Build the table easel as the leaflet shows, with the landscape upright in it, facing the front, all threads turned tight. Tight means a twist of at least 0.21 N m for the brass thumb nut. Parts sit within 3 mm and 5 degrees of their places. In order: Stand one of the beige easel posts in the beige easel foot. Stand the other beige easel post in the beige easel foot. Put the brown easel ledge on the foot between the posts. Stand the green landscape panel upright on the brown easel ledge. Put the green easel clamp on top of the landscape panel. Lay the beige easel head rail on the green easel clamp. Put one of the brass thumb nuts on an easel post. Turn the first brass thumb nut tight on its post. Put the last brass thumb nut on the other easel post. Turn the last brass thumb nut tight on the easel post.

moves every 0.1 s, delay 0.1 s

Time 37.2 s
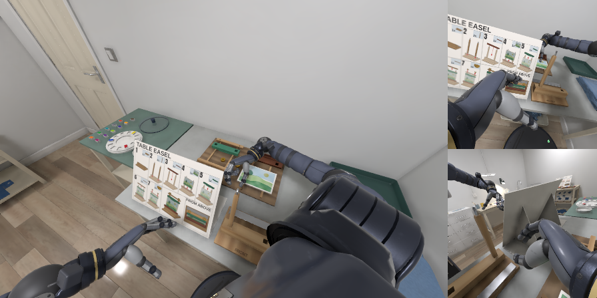C545 R509637341479561424404472504034t515522624i524571625m506572626r490540566l478539559e588603315 L456623280576564494492500400096t515512623i521394624m504394625r487393622l472396602e370582194 E462544

R492501519516491505500
R492502518516491505500
R491502518516491506500
R491502518516490506500
R491502519516490505500
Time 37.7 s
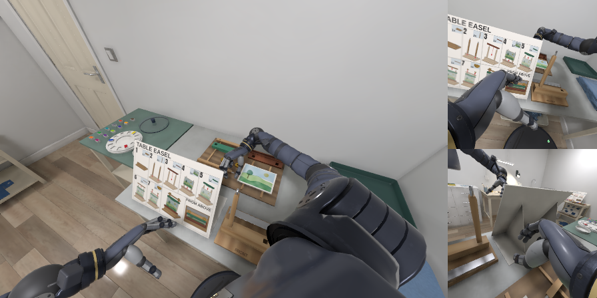C545 R505639352483579442409465478034t515522624i524571625m506572626r490540566l478539559e578605323 L456623280576564494492500400096t515512623i521394624m504394625r487393622l472396602e370582194 E462544

R491502519515491505500
R491503518515491505500
R491504517516490505500
R491504518516490505500
R491504518515490505500
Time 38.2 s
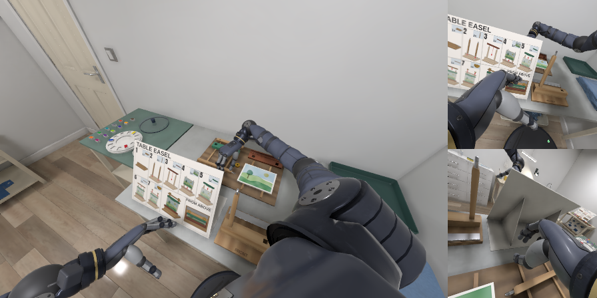C545 R500641363484592464419467452034t515522624i524571625m506572626r490540566l478539559e569605329 L456623280576564494492500400096t515512623i521394624m504394625r487393622l472396602e370582194 E462544

R491504518515490505500
R491505518515490505500
R491506517515490505500
R491506517516490504500
R491507517516489504500
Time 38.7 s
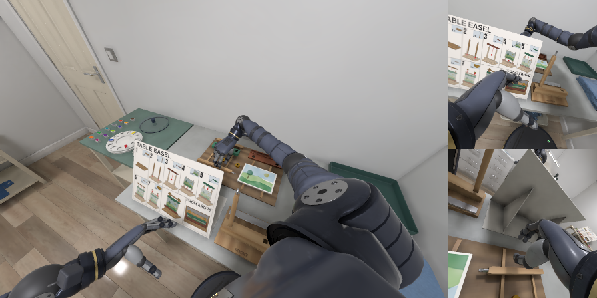C545 R495644373480597487433477430034t515522624i524571625m506572626r490540566l478539559e561603334 L456623280576564494492500400096t515512623i521394624m504394625r487393622l472396602e371582194 E462544

R491508517515489504500
R492510516515489504500
R493513514514489504500
R494515511512491504500
R496516507510493503500
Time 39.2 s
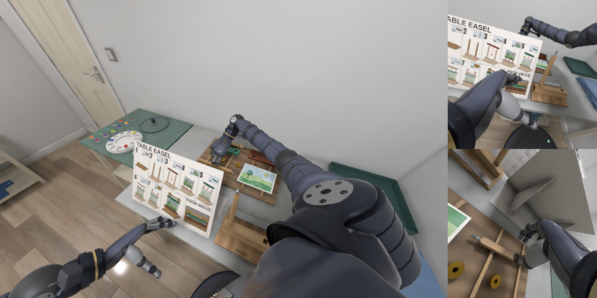C545 R490650382473596509450494413034t515522624i524571625m506572626r490540566l478539559e554602336 L456623280576564494492500400096t515512623i521394624m504394625r487393622l472396602e371582194 E462544

R498514504507495502500
R500511501
R500506500501500500500
R500503500
hold
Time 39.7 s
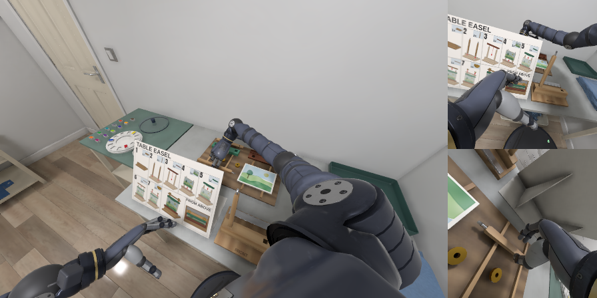C545 R490656384470594515455500411034t515522624i524571625m506572626r490540566l478539559e553603336 L456623280576564494492500400096t515512623i521394624m504394625r487393622l472396602e370582194 E462544

hold
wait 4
R500502500
R501505501
R501510501500499500500
R501513501
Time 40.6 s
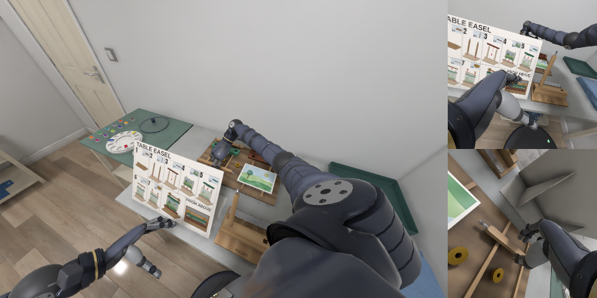C545 R490657385470594515455500411034t515522624i524571625m506572626r490540566l478539559e553604336 L456623280576564494492500400096t515512623i521394624m504394625r487393622l472396602e370582194 E462544

R500514501
R500513500t500504500i500496500m500495499
R500510500501500501500t500505500m500494499
R500507500i500495500
R500503500500500500500t500504500i500495500m500496500
